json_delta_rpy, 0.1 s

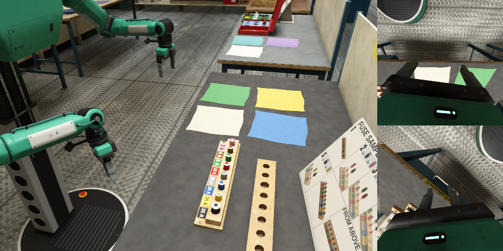R 439 -181 892, 28 -18 -94, -70 64 -33, 39. L 428 458 1022, 1 0 -100, 16 99 0, 110. Base. Camera 909 -811 1555, -24 81 -54, 96 27 -3

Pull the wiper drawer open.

{"right": {"position": {"x": 0.6, "y": 2.3, "z": -8.5}, "rotation": {"roll": -1.0, "pitch": -1.9, "yaw": 2.9}}}
